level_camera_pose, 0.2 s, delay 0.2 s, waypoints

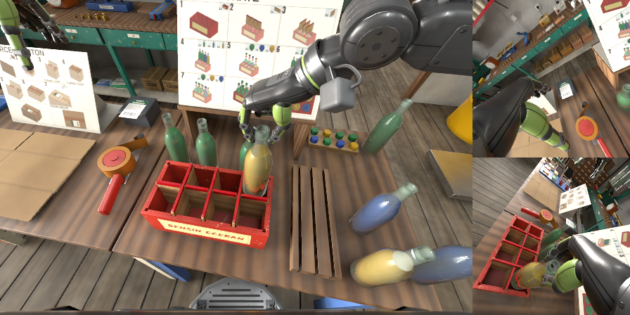R 50 282 274, 0 100 0, -92 0 39, 18, tips 15 29 124, 24 63 125, 7 62 125, -10 42 56, -22 42 51. L -386 184 424, 0 100 0, 1 0 -100, 96, tips 15 12 123, 21 -106 124, 4 -106 125, -13 -107 122, -28 -104 102. Base. Head 0 52. Camera 600, 0 79 62, 100 0 0
R512571319500600500408500539018t500500500i500500500m500500500r500500500l500500500 L403546356500600500501500400096t500500500i500500500m500500500r500500500l500500500 B500500500 E500500

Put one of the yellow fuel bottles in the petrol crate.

R512583318500600500408500539004t502525491i497487496m499489495r500499501 L403546356500600500500500400096 E496496
